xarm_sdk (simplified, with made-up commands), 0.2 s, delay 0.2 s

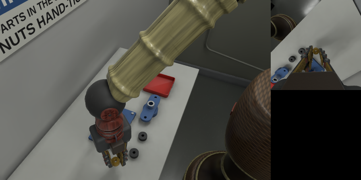R 435 500 69, 0 0 -100, 47 88 0, 24. Camera 229 692 670, 39 -56 -73, -82 -57 0
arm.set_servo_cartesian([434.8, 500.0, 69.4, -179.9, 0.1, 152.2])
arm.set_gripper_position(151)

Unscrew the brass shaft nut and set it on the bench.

arm.set_servo_cartesian([434.8, 498.7, 25.5, -180.4, 0.1, 151.6])
arm.set_gripper_position(120)
